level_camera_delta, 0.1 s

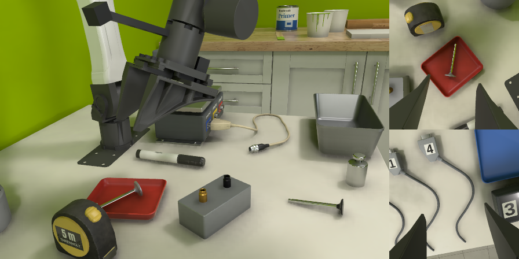R -23 164 -20, -7 100 5, 31 -3 95, 75. L -97 151 437, -34 91 -24, -55 2 84, 60. Camera 282, -2 37 93, 100 4 0

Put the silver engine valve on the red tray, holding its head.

done
